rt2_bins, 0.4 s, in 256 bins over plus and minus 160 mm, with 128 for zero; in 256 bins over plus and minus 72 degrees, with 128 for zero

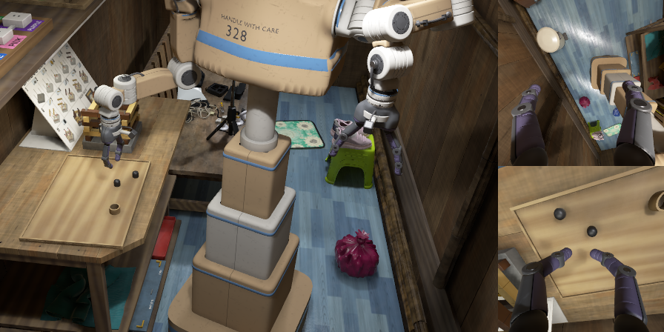R 231 -417 87, 0 -1 -100, 100 8 -1, 28, tips 0 -22 146, 0 22 146. L 400 394 467, 0 0 -100, 0 -100 0, 126, tips 0 75 146, 0 -74 147. Base. Camera 1413 493 1113, -77 -28 -57, -39 92 7

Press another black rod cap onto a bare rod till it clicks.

0 142 143 116 128 128 128 199 128 128 128 128 128 128 128 128 128 128 128 128 0 128 128 128 128 128 128 128 128 128
